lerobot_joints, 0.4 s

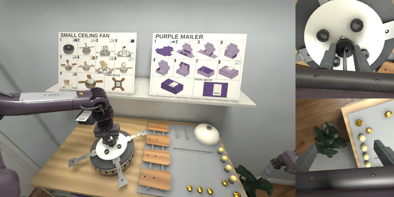R joints 145 61 -145 110 -78 21 129, 433 -358 1055, 0 0 -100, 0 100 0, 110. L joints 122 65 -133 112 -72 7 -23, 426 332 961, 0 0 -100, 40 -92 0, 32. Torso joints 764. Base. Head 19 34. Camera 137 29 1494, 78 26 -56, 32 -95 0
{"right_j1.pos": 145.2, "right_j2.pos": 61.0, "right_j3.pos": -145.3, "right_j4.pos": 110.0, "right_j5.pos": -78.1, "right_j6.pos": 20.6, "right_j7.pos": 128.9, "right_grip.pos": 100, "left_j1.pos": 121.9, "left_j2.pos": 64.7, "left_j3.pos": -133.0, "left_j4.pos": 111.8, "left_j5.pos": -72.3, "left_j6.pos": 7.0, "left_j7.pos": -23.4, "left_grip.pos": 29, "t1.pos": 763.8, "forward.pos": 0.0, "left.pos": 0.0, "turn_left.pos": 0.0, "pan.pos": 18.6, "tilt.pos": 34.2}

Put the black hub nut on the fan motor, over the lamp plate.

{"right_j1.pos": 145.3, "right_j2.pos": 60.8, "right_j3.pos": -145.3, "right_j4.pos": 109.8, "right_j5.pos": -78.2, "right_j6.pos": 20.8, "right_j7.pos": 128.8, "right_grip.pos": 100, "left_j1.pos": 121.5, "left_j2.pos": 64.3, "left_j3.pos": -132.8, "left_j4.pos": 111.4, "left_j5.pos": -72.2, "left_j6.pos": 7.4, "left_j7.pos": -74.2, "left_grip.pos": 0, "t1.pos": 762.6, "forward.pos": 0.1, "left.pos": 0.0, "turn_left.pos": 0.0, "pan.pos": 18.6, "tilt.pos": 34.2}
